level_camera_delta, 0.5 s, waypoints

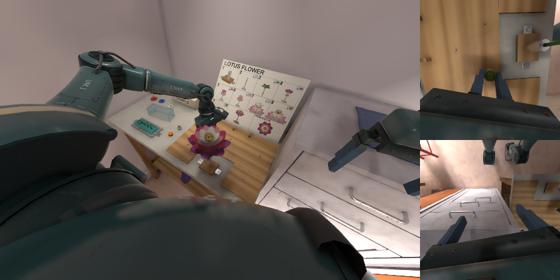R 296 235 118, 0 100 0, -93 0 38, 110. L 10 483 435, 16 97 -20, -77 -1 -64, 24. Base. Head 34 49. Camera 536, 0 76 65, 100 0 0

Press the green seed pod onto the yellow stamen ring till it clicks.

R500500500 L502323523500547500476 B500500500
